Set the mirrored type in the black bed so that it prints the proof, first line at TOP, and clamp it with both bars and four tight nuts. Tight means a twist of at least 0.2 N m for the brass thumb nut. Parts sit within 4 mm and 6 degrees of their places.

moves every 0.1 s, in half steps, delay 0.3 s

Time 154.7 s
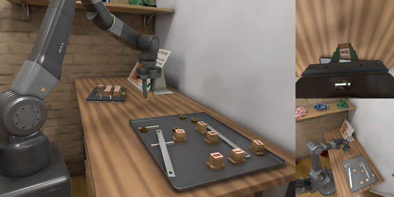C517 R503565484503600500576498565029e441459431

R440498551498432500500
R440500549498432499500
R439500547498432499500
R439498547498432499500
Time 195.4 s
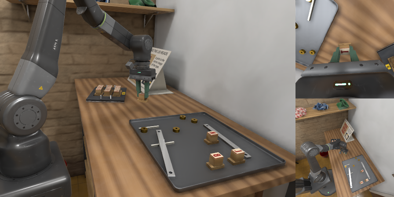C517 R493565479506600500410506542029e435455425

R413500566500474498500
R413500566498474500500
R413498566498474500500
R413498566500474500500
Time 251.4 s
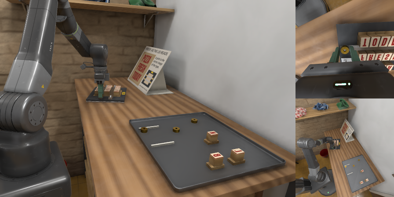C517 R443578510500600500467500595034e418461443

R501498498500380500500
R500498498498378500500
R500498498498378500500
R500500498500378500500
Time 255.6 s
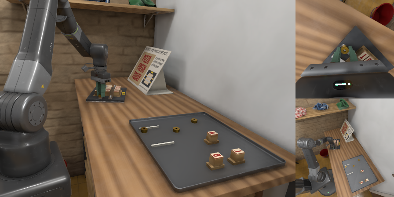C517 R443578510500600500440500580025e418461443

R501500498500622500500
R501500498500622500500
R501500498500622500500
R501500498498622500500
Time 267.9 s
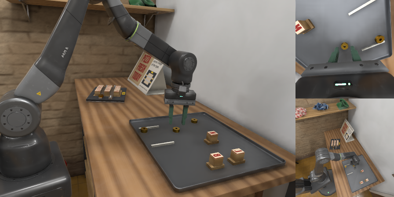C517 R535579430500600500400500499038e464464414

hold
hold
R498498500500500500462
hold
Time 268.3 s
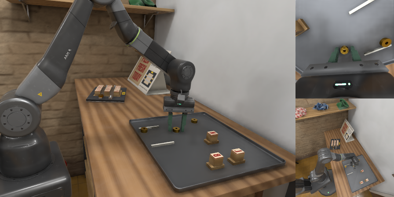C517 R535584430500600500400500499038e465465415

hold
hold
hold
hold
hold
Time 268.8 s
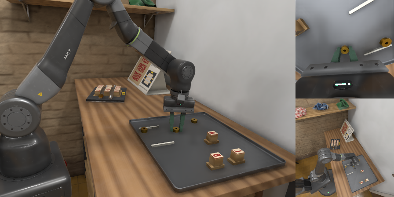C517 R534584430500600500400500499025e465465415

hold
R500472500
R497446503500498500500
R484428518500490500500
R470428538500480500500
R452452565500466500500
R440480584500452500500
R434496592500444500500
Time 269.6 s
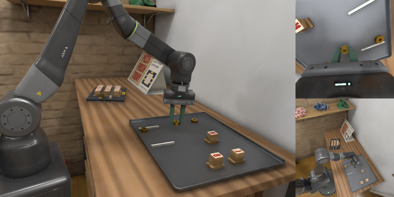C517 R532571434501600500400501492025e457460414

R434498592500440500500
R432498592500438502500
R432500592500438502500
R434500592500440500500
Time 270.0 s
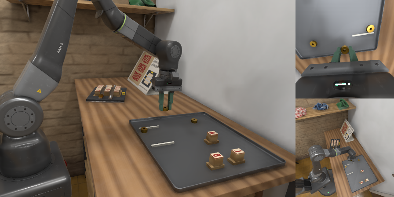C517 R519568453501600499411501454025e449458419

R433500590500440500500
R433498590502440501500
R434498592502440501500
R434498592500438502500
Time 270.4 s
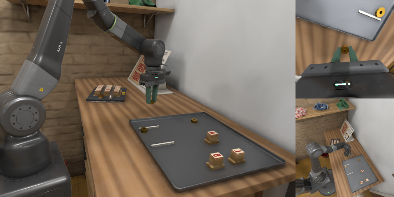C517 R506569470501600499436500423025e443458427

R434500592500438500500
R435500590502440500500
R435498590502440501500
R435498590500440502500
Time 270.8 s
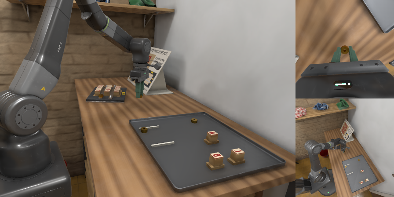C517 R492569490500600499477499403025e437460435

R434498592500440500500
R434498592502440500500
R433498590502440501500
R435498590500440502500
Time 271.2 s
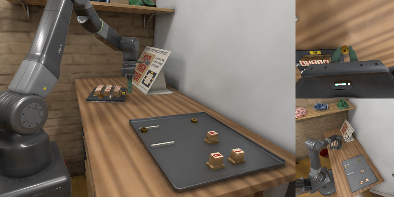C517 R478569510500600499521499402025e432465445

R435500590500438502500
R435500590500438500500
R435498588502440500500
R433498590502444501500
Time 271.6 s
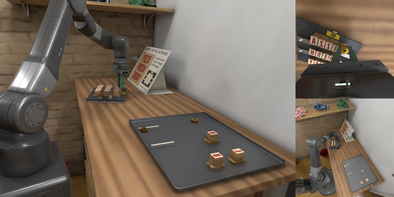C517 R464569530500600499562499422025e427472457

R435498590500448502500
R438504587500460500500
R444510577502474500500
R462522548502488501500
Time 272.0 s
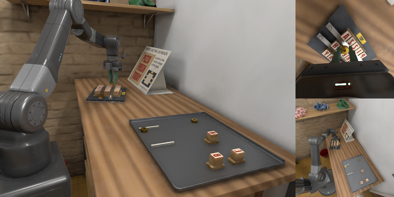C517 R450569550500600499590499455025e421482469

R482530521
R495522505
R498506499500500500500
hold
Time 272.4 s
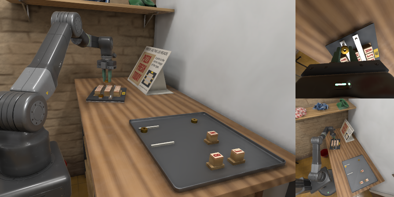C517 R440573564500600499596500471025e417492477

hold
R500498498
hold
hold
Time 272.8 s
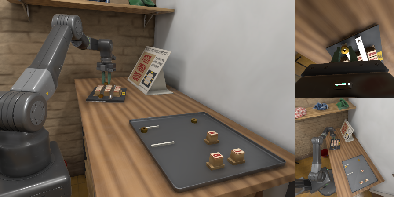C517 R440575565500600499596500471025e417493478

R501498496
R501500496502500500500
R501504496
R499506496
R499506496
R500506498
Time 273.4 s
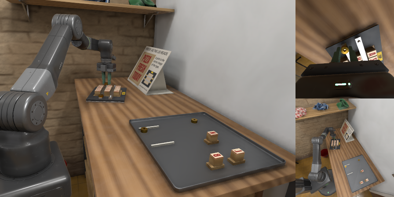C517 R440576564500600500596500471025e417492478

R500504498
R500502498500526500500
R500500498500574500500
R500502498500610500500
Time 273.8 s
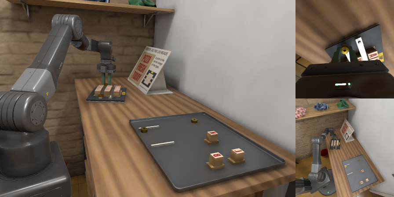C517 R440577564500600500596500471026e417493478

R500502498500620500500
R500502498500622500500
R500502498500622500500
R500502498500622500500
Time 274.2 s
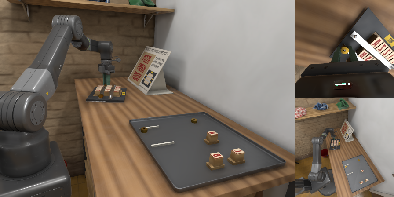C517 R440577564500600500556500417025e417493478

R500502498500622500500
R500502498500622500500
R500502498500620500500
R500502498500620500500
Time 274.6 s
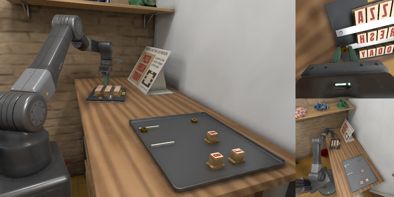C517 R440577564500600500469500405025e417493478

R500502500500622500500
R500502500500622500500
R500502500500622500500
R500502500502622500500
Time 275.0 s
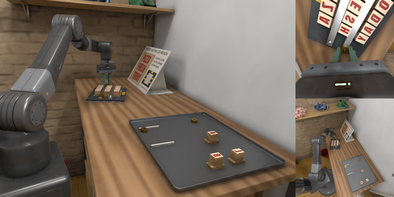C517 R440577564500600500407500464025e417493478

R500502500501622498500
R500502500500622500500
R500502500500622500500
R502502500500622500500
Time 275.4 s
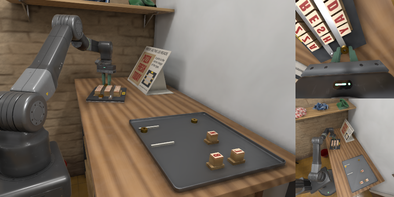C517 R440578564500600500414500551025e417493478

R502502500502622500500
R502502500501622498500
R501502498500620498500
R501502498500620500500
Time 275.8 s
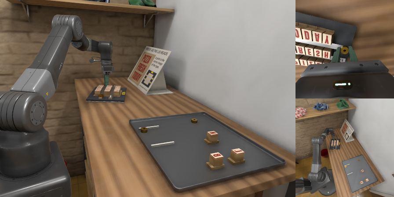C517 R440578564500600500487500599025e417493478

R501502498502622500500
R501502498502622500500
R501502498500622500500
R501502498500596500510
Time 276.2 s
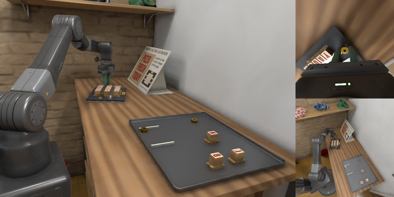C517 R440578564500600500569500572025e417493478

R500502498500548500508
R500502498500488500500
R500502498500428500500
R501502498500390500500
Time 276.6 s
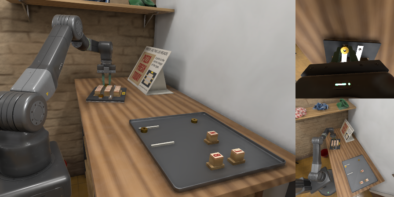C517 R440578564500600500599500516025e417493478

R501500498500378500500
R499498496500378500500
R499498496500378500500
R499496496500378500500
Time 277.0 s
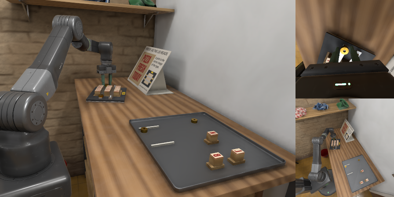C517 R440578564500600499559500581033e417494478

R500496498500378500500
R500498498500378500500
R500500498500378500500
R499498496500378500500
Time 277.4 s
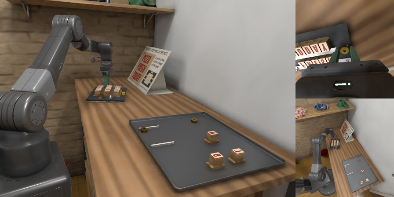C517 R440578564500600500484500599033e417493478

R499496496500378500500
R499498496500380500500
R500498498500380500500
R500498498498378500500
